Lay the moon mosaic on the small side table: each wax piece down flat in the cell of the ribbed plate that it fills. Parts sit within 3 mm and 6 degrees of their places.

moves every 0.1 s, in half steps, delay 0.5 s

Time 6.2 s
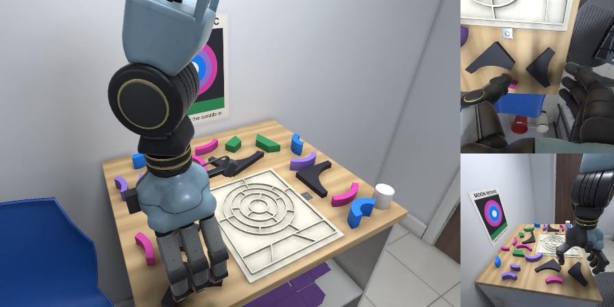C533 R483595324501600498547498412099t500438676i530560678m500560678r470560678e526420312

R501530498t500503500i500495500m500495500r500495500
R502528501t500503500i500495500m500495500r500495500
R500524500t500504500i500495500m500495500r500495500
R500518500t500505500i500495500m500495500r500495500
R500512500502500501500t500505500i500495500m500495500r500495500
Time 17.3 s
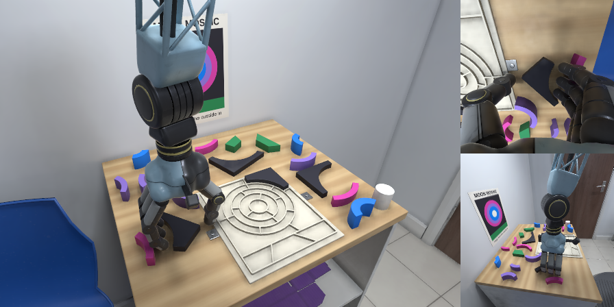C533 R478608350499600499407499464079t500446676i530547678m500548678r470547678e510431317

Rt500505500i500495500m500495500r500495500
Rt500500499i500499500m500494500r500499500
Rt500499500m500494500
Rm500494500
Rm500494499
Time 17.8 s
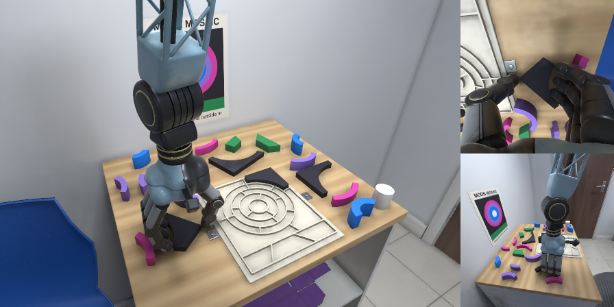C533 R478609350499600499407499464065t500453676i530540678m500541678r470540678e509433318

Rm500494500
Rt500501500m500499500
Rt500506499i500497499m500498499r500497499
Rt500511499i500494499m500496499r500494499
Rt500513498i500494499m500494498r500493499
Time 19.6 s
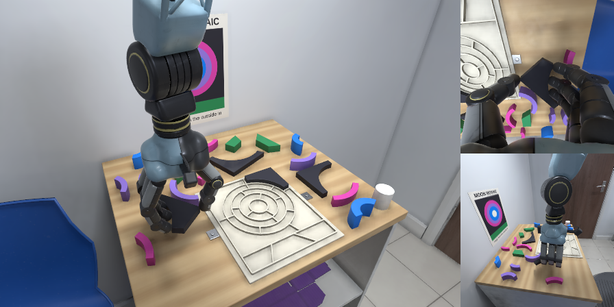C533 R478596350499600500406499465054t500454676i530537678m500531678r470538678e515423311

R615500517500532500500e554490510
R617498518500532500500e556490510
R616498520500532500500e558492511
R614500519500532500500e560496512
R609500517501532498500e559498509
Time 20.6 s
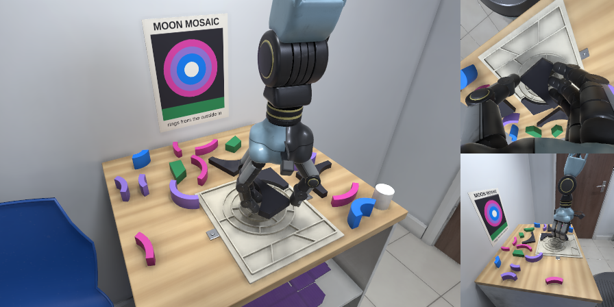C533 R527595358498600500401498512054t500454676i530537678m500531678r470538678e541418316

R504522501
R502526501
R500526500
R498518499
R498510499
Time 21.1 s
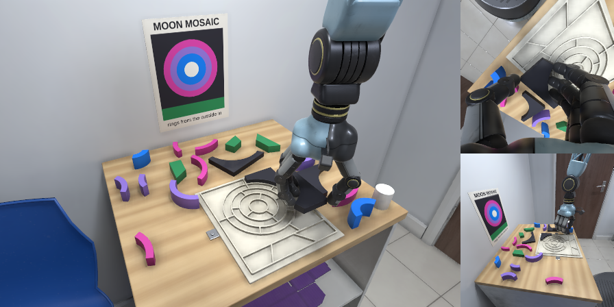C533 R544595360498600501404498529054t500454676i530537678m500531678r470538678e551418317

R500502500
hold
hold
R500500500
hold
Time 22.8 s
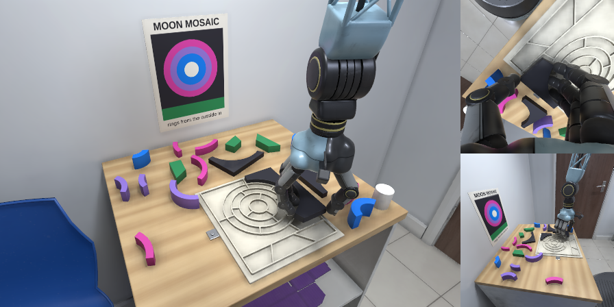C533 R544602360499600501404499529054t500454676i530537678m500531678r470538678e550423323

R500508500
R500506500
R500506500
R500506500
hold
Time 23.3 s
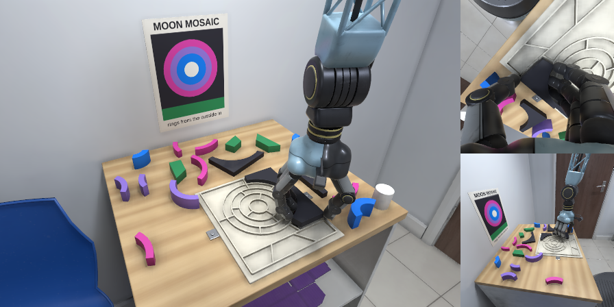C533 R544605360499600501404499529054t500454676i530537678m500531678r470538678e549425325

R501506498
hold
hold
Rm500494499
hold
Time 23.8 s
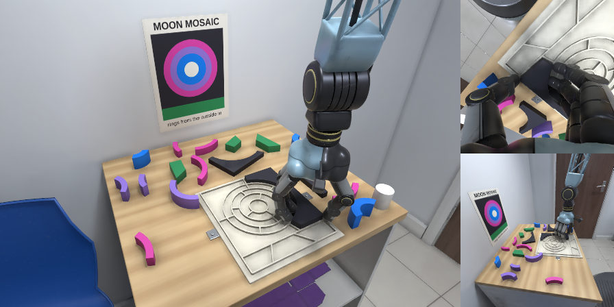C533 R543607360499600501404498529054t500454676i530537678m500531678r470537678e549426327

hold
Rt500506500i500497500m500497500r500497500
R500504500t500499500i500499500m500499500r500499500
Ri500501500m500501500r500501500
hold
R500502500t500500499i500502500m500502500r500501500
R500500500t500499500r500502500
R500496500t500495500i500505500m500507501r500505500
R498488499t500491500i500510500m500516501r500510500
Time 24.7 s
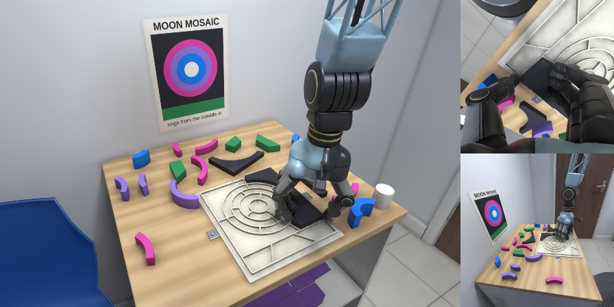C533 R544607360498600501404498529055t500453676i530538678m500531677r470538678e550426327

R498470499t500494500m500516501
R499454502500504500500t500498500m500511500
R497448509500518500500t500501500
R491454518500534500500t500502500
R482472530500556500500t500503500i500501500
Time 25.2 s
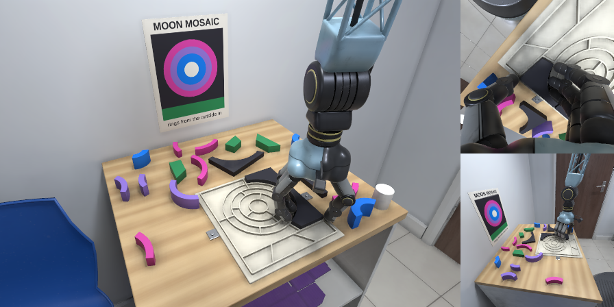C533 R544607360499600501404498529060t500450676i530540678m500534677r470540678e549426327

R477486538500574500500
R474496548499588502500
R472500552499596502500
R472500553502598501500e421526505
R470500553502598501500e416528503
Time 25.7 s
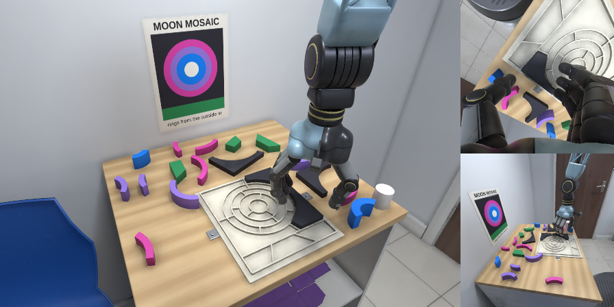C533 R543596362499600501409498541081t500445676i530549678m500549678r470549678e548419318

R470498553502598501500
R472500553502598501500
R472500553502596501500
R470500551502596501500
R473500550502594501500
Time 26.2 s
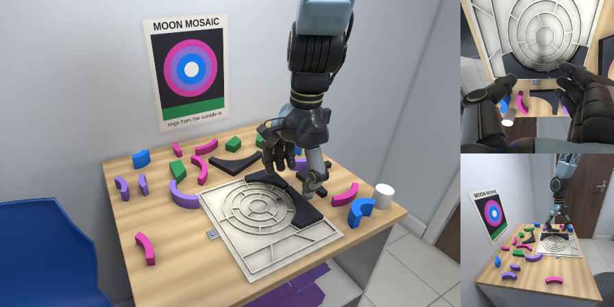C533 R537595373499600501458499591079t500447676i530549678m500550678r470549678e532423319

R474500548500590500500
R474500548500588500500e427554501
R474500546503586499500
R474500546503586499500
R477500545502584501500
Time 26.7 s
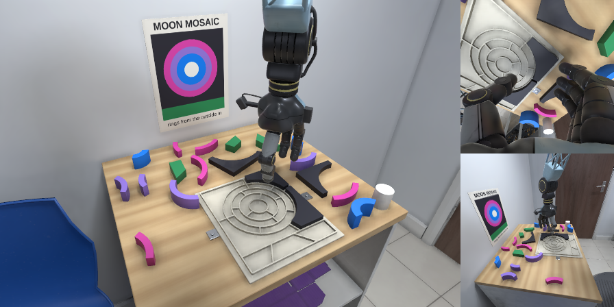C533 R529595388501600501553498584079t500448676i530549678m500550678r470549678e511432319

R479502545500582500500
R477500545500582500500
R475500544500582500500e460558509
R479500539502570501500e469550508
R484502530502556501500e480540508
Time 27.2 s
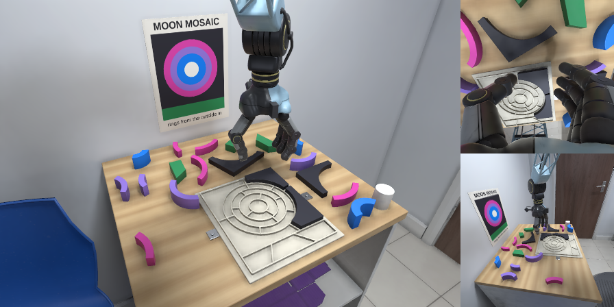C533 R522595401503600500598497518079t500448676i530549678m500550678r470549678e493446320

R490500520500538500500
R494500511500520500500
hold
hold
hold
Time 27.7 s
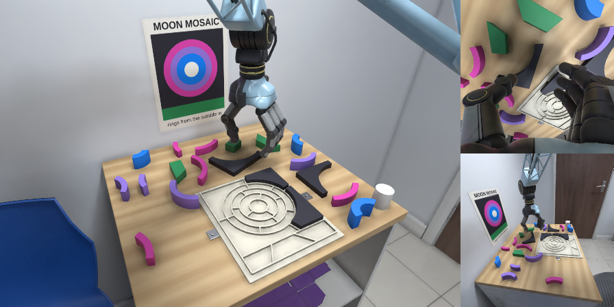C533 R516595413503600498585496448079t500448676i530549678m500550678r470549678e483461322

hold
hold
hold
hold
R500502500t500503500i500497500m500497500r500497500
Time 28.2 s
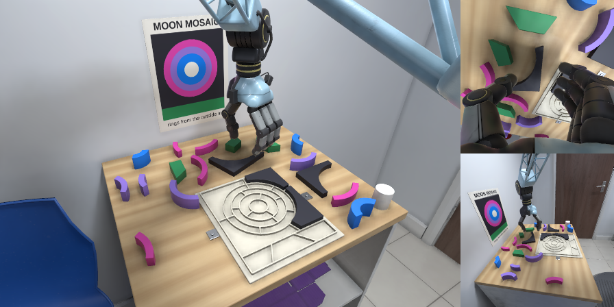C533 R515595415503600497574496433079t500448676i530549678m500550678r470549678e481465323

R503506499t500505500i500495500m500495500r500495500
R504512500500502500500t500505500i500495500m500495500
R504516500t500505500i500495500m500495500r500495500
R504520500t500505500i500495500m500495500r500495500
R505520498t500505500i500495500m500495500r500495500
R507522498t500505500i500495500m500495500r500495500
R506522500t500505500i500495500m500495500r500495500
R504522501t500505500i500495500m500495500r500495500
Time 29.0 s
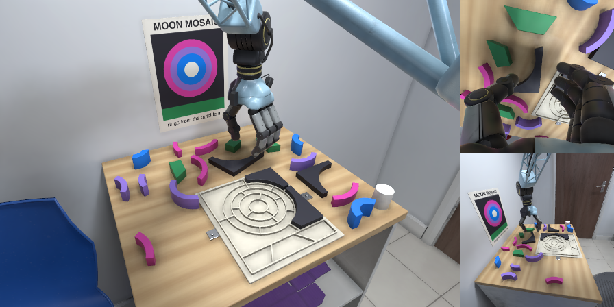C533 R515597415503600497574496433070t500452676i530545678m500545678r470545678e481465324

R500522500t500505500i500495500m500495500r500494500
R501522498t500505500i500495500m500495500r500494500
R500520500t500505500i500495500m500495500r500494500
R500516500t500505500i500495500m500495500r500494500
R500514500t500505500i500495500m500495500r500494500
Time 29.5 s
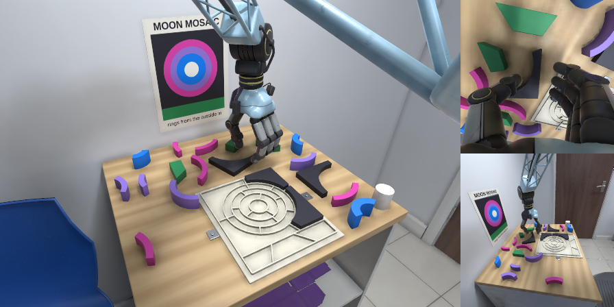C533 R517602415503600497574496433057t500458676i530538678m500538678r470538678e482468326

R500512500t500505500i500495500m500495500r500494500
R500510500t500505500i500495500m500495500r500494500
R500506500t500505500i500495500m500495500r500494500
R500504500t500505500i500495500m500495500r500494500
Rt500505500i500495500m500495500r500494500
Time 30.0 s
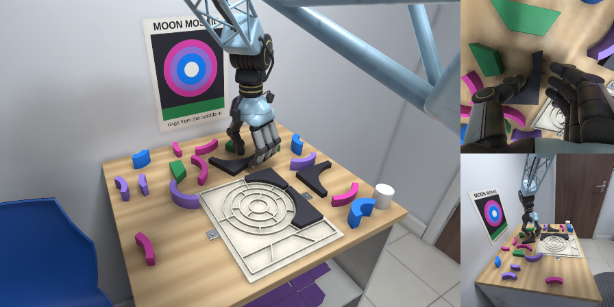C533 R517608415503600497574496433043t500465676i530530678m500531678r470529678e482471327

Rt500505500i500495500m500495500r500494500
Rt500505500i500495500m500495500r500494500
Rt500505500i500495500m500495500r500499500
Rt500499500i500495500m500495500
Rt500499500i500495500m500495500r500500499
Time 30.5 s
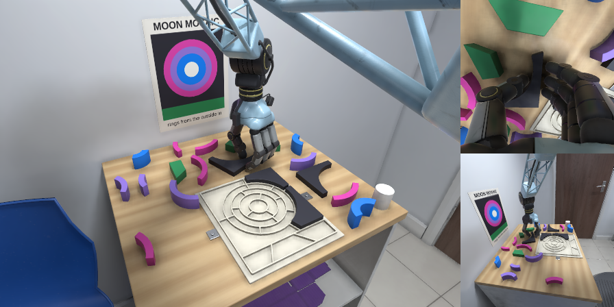C533 R517610415503600497574496433028t500472676i530523678m500523678r470520678e482472328

Rt500502500i500499500m500499500r500497499
Rt500508498i500499499m500499499r500495499
Rt500512496i500498498m500498498r500494498
Rt500513495i500495498m500495498r500493498
Ri500494498
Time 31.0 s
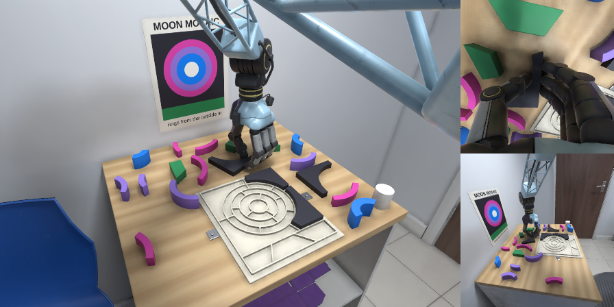C533 R517610415503600497574496433018t500475676i530517679m500517678r470517679e482472328

R500494500
R500488500r500493497
R500470500r500492497e496488492
R501456498499502502500e497478486
R501452492e500470483
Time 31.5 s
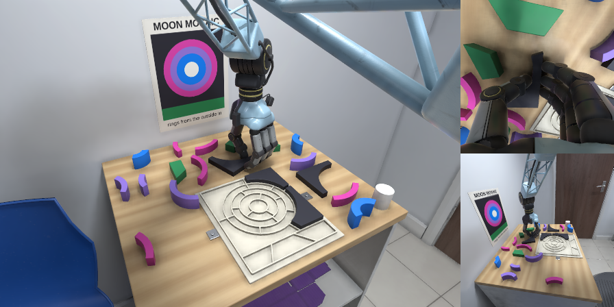C533 R517610415503600497574496433016t500477676i530516678m500516678r470516678e482472328

R503460480500502500500
R507476458498506499500
R507488434498510499500
R510498410500512500500
R512498393500514500500e484452447
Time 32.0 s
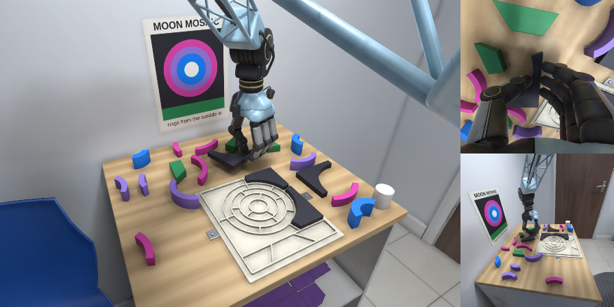C533 R517603415502600497573497432015t500477676i530516678m500516678r470516678e481469326

R513498385500516500500e483454442
R514500383498518499500e487454444
R514502382498518499500e493454444
R514500382498516499500e497456445
R514500382498516499500e498458448
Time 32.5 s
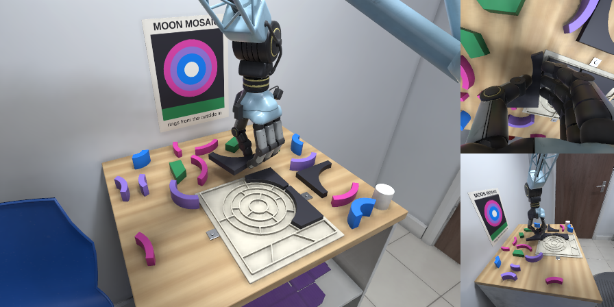C533 R518599398502600498568497427015t500477676i530516678m500516678r470516678e480459318

R512500387498516499500e501460451
R511500402498514499500e502466460
R509500420497510501500e503474469
R506504449497508501500
R504508472
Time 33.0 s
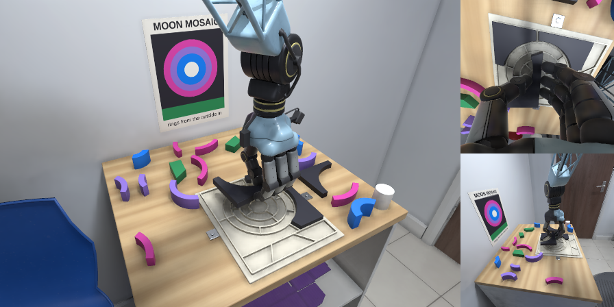C533 R522599367502600498556497417015t500477676i530516678m500516678r470516678e477446303

R502512488
R500512496
R500510500
R499506502
hold
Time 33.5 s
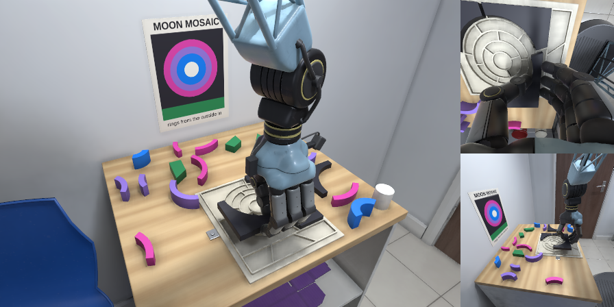C533 R524599346501600497547497412015t500477676i530516678m500516678r470516678e478438293

hold
hold
hold
hold
hold
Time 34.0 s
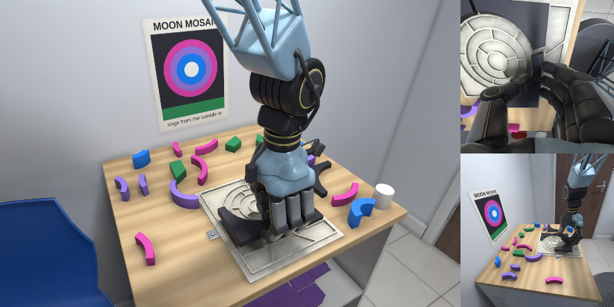C533 R524602346501600496547496412015t500477676i530516678m500516678r470516678e478439295

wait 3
R503500499
R503500497
R506504496
R506508496497500501500
R503514497
R501516498
R501514498
R502512501
R502510501
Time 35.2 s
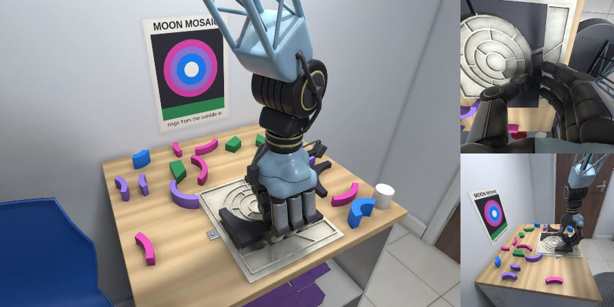C533 R525602345501600496547496412015t500477676i530516678m500516678r470516678e478439295

R500508500t500511496r500491496
R500506500
R500506500
R500506500
hold
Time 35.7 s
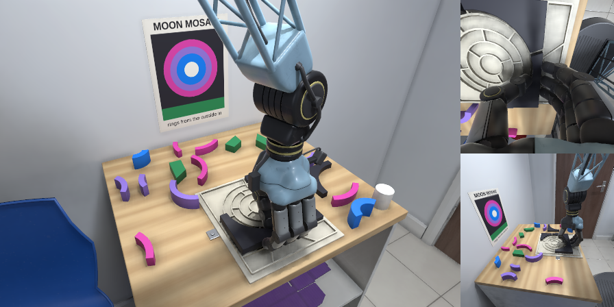C533 R525606345501600495547495412015t500477676i530516678m500516678r470516678e478442299

hold
hold
hold
Rt500506498i500498499m500497499r500496498
Rt500501500i500499500m500499500r500499500
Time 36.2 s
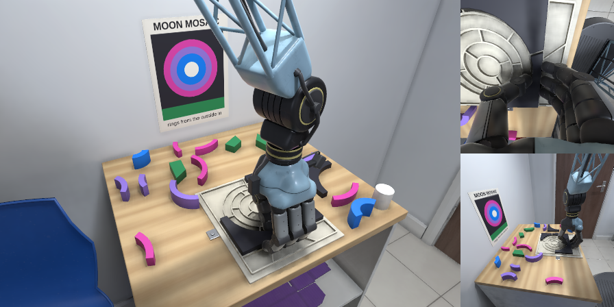C533 R525608345501600495547495412015t500477676i530516678m500516678r470515678e478443300

R500500500t500499500i500501500m500501500r500501500
Rm500501500
R500500500t500499500i500501500m500501500r500501500
R500498500t500499500i500501500m500502500r500501500
R500494500t500495500i500506500m500505500r500505500
R500486500t500490500i500511500m500510500r500511500
R500470500t500488500i500513500m500513500r500514500
R503454503t500488500i500513500m500513500r500514500e504474467
R508450512500494500500t500488500i500512500m500513500r500512500
R514456525501488498500t500488500i500512500m500512500r500512500
R523470541501482498500t500488500i500511500m500512500r500511500
R531486554500476500500t500488500i500511500m500511500r500512500
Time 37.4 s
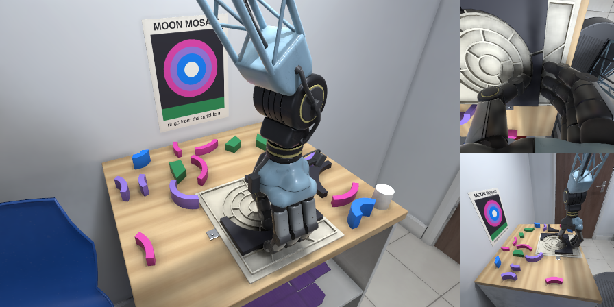C533 R525606345501600495547495412027t500472676i530523678m500522678r470522678e478442299

R537496567500472500500t500488500i500512500m500512500r500512500
R542500571500468500500t500488500i500512500m500512500r500512500
R542498571502468501500t500488500i500512500m500512500r500511500
R541498573502468501500
R541498573503468499500t500496500e529516549
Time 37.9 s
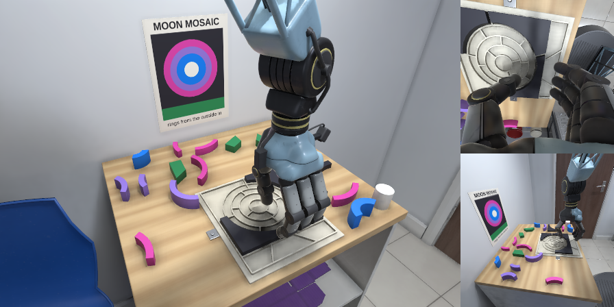C533 R528595349502600496554496416064t500454676i530541678m500541678r470541678e481436295

R541500573503468499500t500499500e529518549
R541500573504468501500e533516549
R542500571504468501500
R541500569502468501500
R538498565502470501500
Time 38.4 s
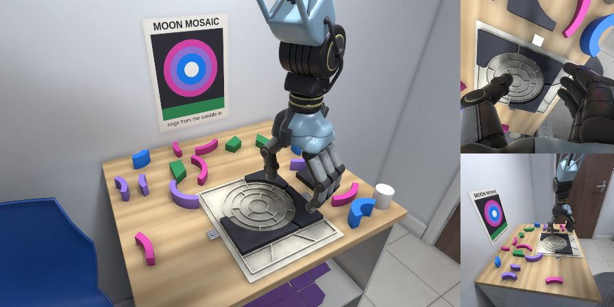C533 R538595368502600496575496434097t500438676i530558678m500559678r470558679e489439309

R531500554502476501500
R521502540502484501500
R512502524502490501500
R507500511
R503500503
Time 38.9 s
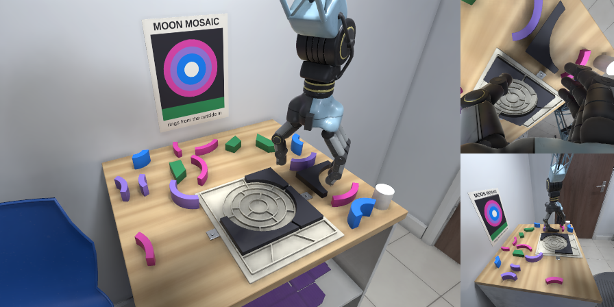C533 R548595385502600498590497457099t500437676i530560678m500560678r470559679e498444322

hold
hold
R500500500
hold
hold
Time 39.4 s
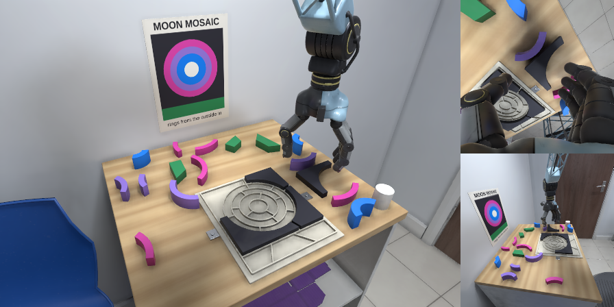C533 R554595396501600499596498473099t500437676i530560678m500560678r470559679e503447328

hold
R500506500t500505500i500497500m500497500r500498500
R500512500t500506500i500496500m500496500r500496500
R500522500i500496500m500495500
R501526498i500495500m500495500r500496500
R501532498497500501500i500495500m500495500r500496500
R501532498i500495500m500495500r500496500
R500532500t500502500i500495500m500495500r500496500
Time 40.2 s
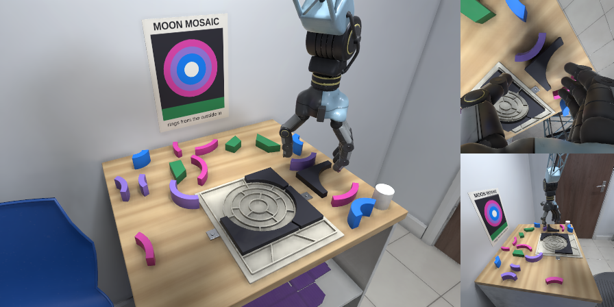C533 R554596396501600500596499473098t500438676i530559678m500560678r470559679e504447328

R500528500t500503500i500495500m500495500r500495500
R501524498t500504500i500495500m500495500r500495500
R501520498t500504500i500495500m500495500r500495500
R500514500t500504500i500495500m500495500r500495500e496512505
R500508500t500505500i500495500m500495500r500495500
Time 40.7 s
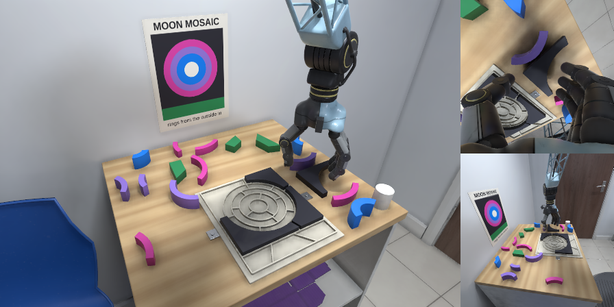C533 R554603396501600498596499473086t500443676i530552678m500552678r470553679e504451332

R500504500t500505500i500495500m500495500r500495500
Rt500505500i500495500m500495500r500495500
Rt500505500i500495500m500495500r500495500
Rt500505500i500495500m500495500r500494500
Rt500505500i500494500m500495500r500494500
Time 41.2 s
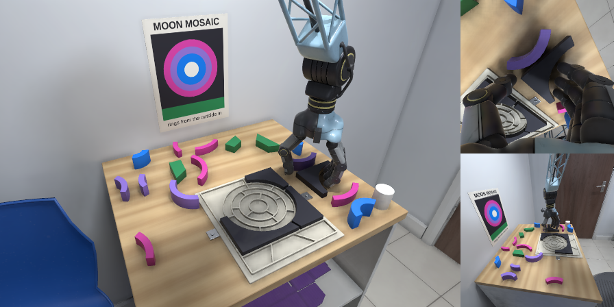C533 R554609396501600498596499473075t500447676i530545678m500545678r470546679e505455335

Rt500500499i500500499m500494500r500499500
Rm500494499r500500499
Rm500494499
Rm500495500
Rt500505500i500498500m500499500r500497500
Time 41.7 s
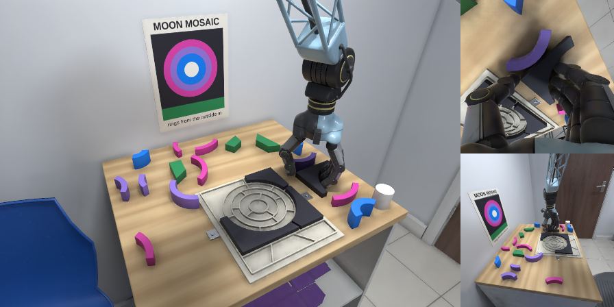C533 R554610396501600498596499473062t500453676i530539678m500538678r470540679e504455335

Rt500510499i500496500m500497499r500495499
Rt500514498i500494499m500495498r500493499
hold
R500494500i500494499m500493499r500493499
R500486500
R500470500
R498458499
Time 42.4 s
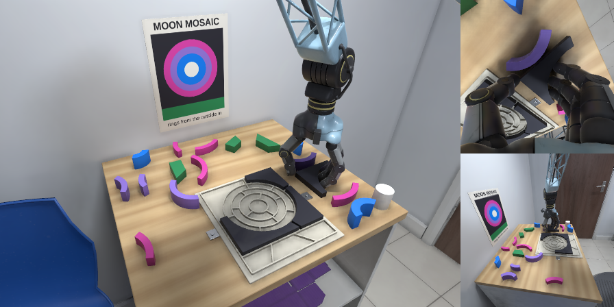C533 R554610396501600498596499473055t500454676i530538678m500532678r470538678e504455335

R491456497
R479462492
R454476485500502500500
R427490477e455490462
R401500467e438494449
R382500462
